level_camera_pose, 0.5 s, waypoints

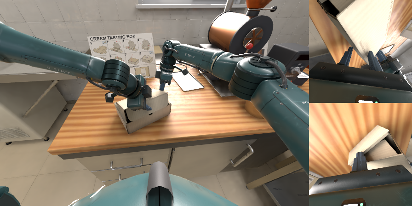R 32 355 475, -18 98 -8, 1 -8 -100, 0. L -25 312 350, 34 83 45, -1 -48 88, 46. Base. Head 2 42. Camera 440, 0 67 74, 100 0 0
R508589369482598492501492400000 L494578337534583545499452588046 B500500500 E500500

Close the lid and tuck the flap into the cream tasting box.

R506594368483598491501491400000 L493584336533584544500453588045
